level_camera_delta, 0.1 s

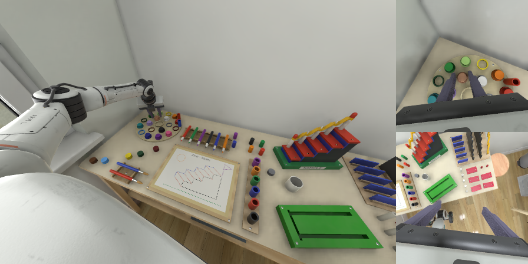R 492 170 -56, 12 98 13, 72 0 -69, 128. L -261 491 675, -9 90 43, 98 0 20, 38. Base. Head 29 43. Camera 1277, 0 68 73, 100 0 0

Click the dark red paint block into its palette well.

R500500499 L502476490499503500500 B500500500 E499500
